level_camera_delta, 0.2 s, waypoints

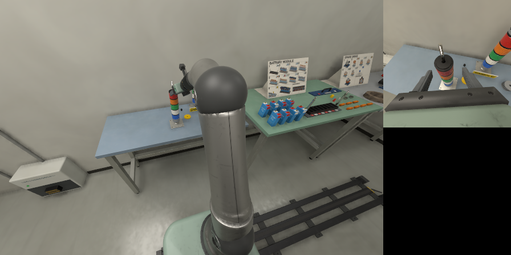R -86 377 701, -45 64 62, 81 0 59, 74. Base. Camera 1395, 0 69 72, 100 0 0

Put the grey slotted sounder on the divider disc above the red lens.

R536522501499499500500 B500500500
